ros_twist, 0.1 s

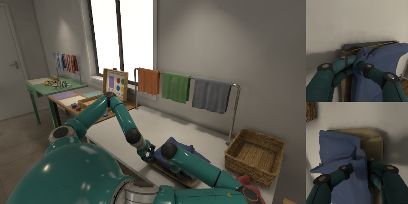R 461 -175 63, 55 -2 -83, -83 4 -55, 3, tips 0 -10 143, 12 10 145, -12 10 145. L 446 22 60, 55 -2 -84, 83 -4 55, 0, tips 0 8 142, 12 -7 145, -12 -8 145. Base. Camera -150 -476 695, 72 59 -36, 63 -78 0

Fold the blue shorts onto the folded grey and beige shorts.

right_twist: {linear: {x: 0.000, y: 0.000, z: 0.000}, angular: {x: 0.00, y: 0.00, z: 0.00}}
right_gripper: {position: 0.026}
right_thumb: {thumb_x: 0.000, thumb_y: -0.062, thumb_z: 0.011}
right_index: {index_x: 0.000, index_y: 0.037, index_z: 0.012}
right_middle: {middle_x: 0.000, middle_y: 0.043, middle_z: 0.011}
left_twist: {linear: {x: 0.000, y: 0.000, z: 0.000}, angular: {x: 0.00, y: 0.00, z: 0.00}}
left_gripper: {position: 0.026}
left_thumb: {thumb_x: 0.000, thumb_y: 0.052, thumb_z: 0.011}
left_index: {index_x: 0.000, index_y: -0.043, index_z: 0.011}
left_middle: {middle_x: 0.000, middle_y: -0.044, middle_z: 0.011}
cmd_vel: {linear: {x: 0.000, y: 0.000}, angular: {z: 0.00}}
